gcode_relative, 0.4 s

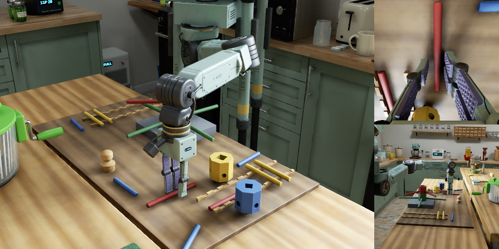R 853 182 35, 0 0 -100, -48 -88 0, 26. Base. Camera 1665 547 621, -84 -35 -43, -38 92 -1

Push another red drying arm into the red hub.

G91 G1 X0.3 Y0.2 Z-2.3 A0.0 B0.0 C0.0 S6.2
